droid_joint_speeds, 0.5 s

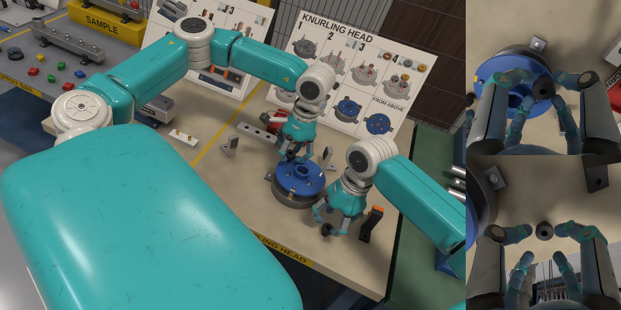R joints 91 42 -73 103 95 -89 -148, 430 -93 59, 0 0 -100, -67 -74 0, 41, tips 0 -27 123, 27 0 123, 0 27 123, -27 0 123. L joints 96 40 -74 91 -82 91 167, 475 92 91, 1 0 -100, -10 99 0, 34, tips 0 24 123, 24 0 123, 0 -24 123, -24 0 123. Torso joints 363. Base. Camera -79 -217 681, 52 47 -72, 76 -64 13

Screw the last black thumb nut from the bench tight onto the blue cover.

[-0.10, -0.03, -0.06, 0.01, -0.12, 0.08, 0.01, 0.83, 0.000, 0.006, -0.003, -0.009, 0.000, -0.003, 0.000, -0.007, -0.003, 0.007, 0.000, -0.003, -0.02, 0.00, 0.02, 0.00, -0.01, 0.02, -0.45, 0.93, 0.000, -0.004, 0.000, -0.011, 0.000, 0.000, 0.000, 0.006, 0.000, 0.012, 0.000, 0.000, 0.000, 0.000, 0.000, 0.000]
